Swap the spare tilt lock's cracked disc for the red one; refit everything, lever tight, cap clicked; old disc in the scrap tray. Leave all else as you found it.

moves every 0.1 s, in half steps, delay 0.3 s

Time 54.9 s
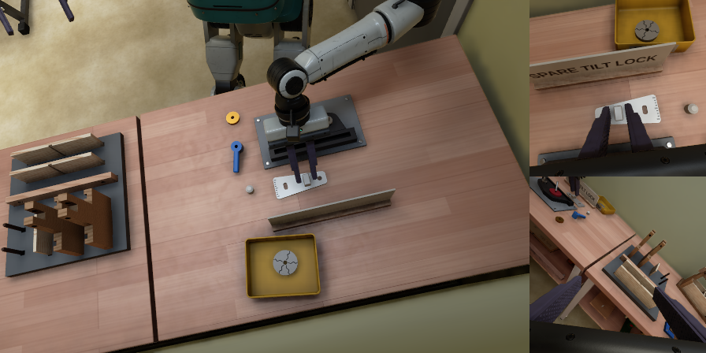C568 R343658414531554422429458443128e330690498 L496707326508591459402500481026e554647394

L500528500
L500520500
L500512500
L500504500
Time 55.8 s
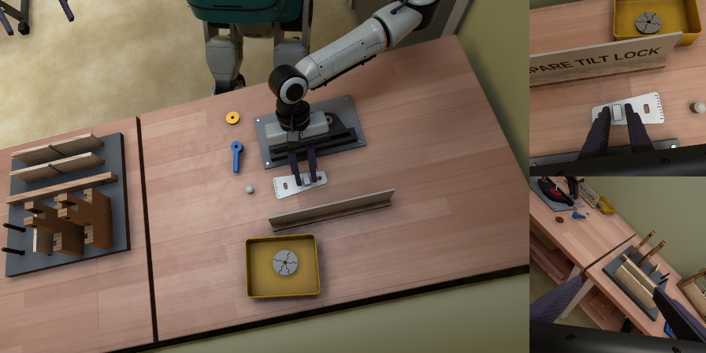C568 R343658414531554422429458443128e330690498 L496713326508591459402500481026e554650394

hold
hold
L500496500
L502480504e503484501
L503460510
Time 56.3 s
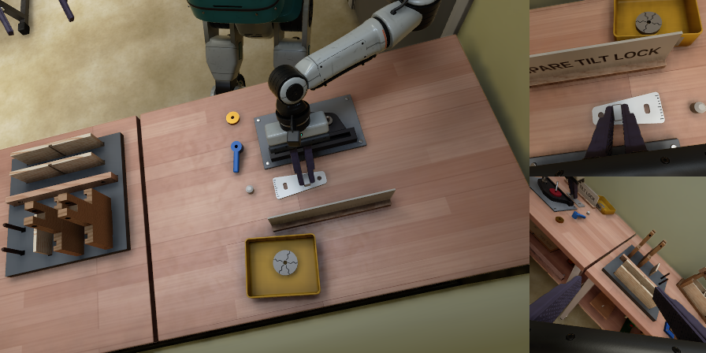C568 R343658414531554422429458443128e330690498 L496713326508591459402500481015e554650394

L506440535
L511428559
L514426573
L515430580
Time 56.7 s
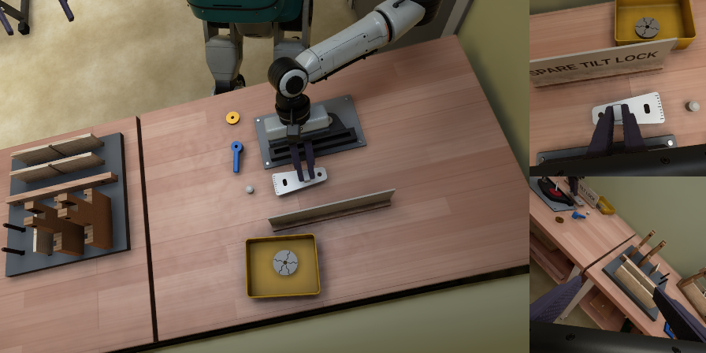C568 R343658414531554422429458443128e330690498 L496707328508591458402500481015e555647395

L517432583
L517438583
L516460577
L513486567
